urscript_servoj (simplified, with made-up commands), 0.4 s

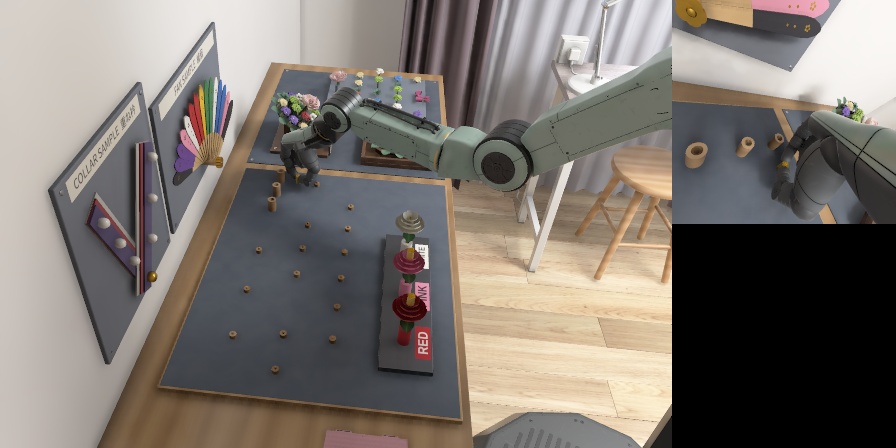R joints 5 38 53 -12 -56 21, 823 -85 18, 0 1 -100, 92 -39 0, 0, tips 22 41 128, 25 67 130, 8 52 80, -13 50 72. Torso joints 637. Base. Camera 204 868 809, 37 -68 -63, -86 -50 4
servoj([0.0902, 0.6718, 0.9242, -0.2147, -0.9831, 0.3718])
rq_move(255)
set_thumb([0.022, 0.041, 0.128])
set_index([0.025, 0.067, 0.130])
set_middle([0.008, 0.052, 0.080])
set_ring([-0.013, 0.050, 0.072])
set_torso([0.637])
set_base([0.000, 0.000, 0.0000])

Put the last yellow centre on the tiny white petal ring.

servoj([0.0936, 0.5864, 1.2061, -0.1515, -1.1611, 0.2560])
set_thumb([0.023, 0.045, 0.126])
set_index([0.026, 0.062, 0.128])
set_middle([0.008, 0.053, 0.077])
set_ring([-0.013, 0.051, 0.068])
